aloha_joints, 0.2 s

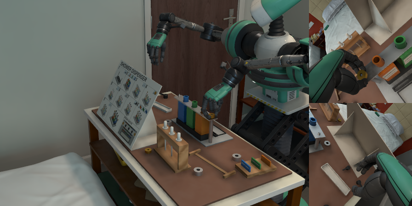R joints -42 80 71 115 101 -75 -13, 420 -390 1056, 0 0 -100, 86 50 0, 37, tips 15 21 124, 24 73 125, 6 73 125, -10 40 67, -21 39 60. L joints 130 46 -120 134 63 -65 88, 427 82 965, 0 1 -100, -99 14 0, 17, tips 16 -32 124, 24 -64 125, 5 -64 124, -10 -41 58, -21 -41 52. Torso joints 237. Base. Camera 1270 1227 1627, -42 -82 -40, -89 46 -1
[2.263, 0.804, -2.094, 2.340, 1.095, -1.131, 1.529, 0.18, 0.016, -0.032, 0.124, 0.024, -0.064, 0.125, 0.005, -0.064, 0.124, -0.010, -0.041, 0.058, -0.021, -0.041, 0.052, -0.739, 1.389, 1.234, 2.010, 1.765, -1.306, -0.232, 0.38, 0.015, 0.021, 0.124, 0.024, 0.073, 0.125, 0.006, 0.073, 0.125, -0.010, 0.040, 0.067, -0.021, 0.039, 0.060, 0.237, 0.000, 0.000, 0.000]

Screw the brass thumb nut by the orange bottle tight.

[2.263, 0.834, -2.099, 2.342, 1.096, -1.087, 1.450, 0.03, 0.019, -0.066, 0.108, 0.021, -0.045, 0.118, 0.005, -0.048, 0.116, -0.010, -0.042, 0.057, -0.021, -0.041, 0.052, -0.739, 1.389, 1.234, 2.012, 1.764, -1.306, -0.230, 0.38, 0.015, 0.021, 0.124, 0.024, 0.073, 0.125, 0.006, 0.072, 0.125, -0.011, 0.040, 0.066, -0.022, 0.039, 0.060, 0.237, 0.000, 0.000, 0.000]
